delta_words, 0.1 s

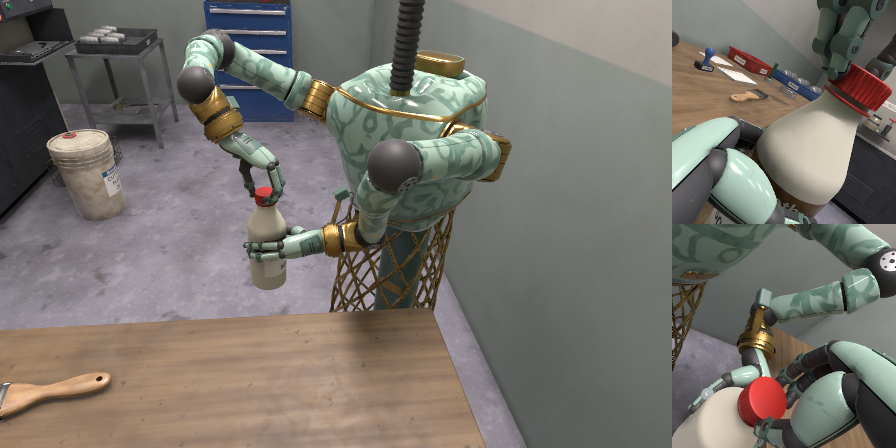R -112 368 581, 1 100 -1, 91 -1 -42, 24, tips 14 20 104, 20 61 105, 4 52 103. L -114 468 589, -79 25 55, 57 0 82, 61, tips 8 -7 104, 19 -82 106, 4 -78 107. Camera 542, 3 59 81, 100 -4 0

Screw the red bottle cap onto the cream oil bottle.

R up 1 cw 1 close 15t512528489i498480493m500494498 L near 1 ccw 1 close 15t510465493i499514502m499517497
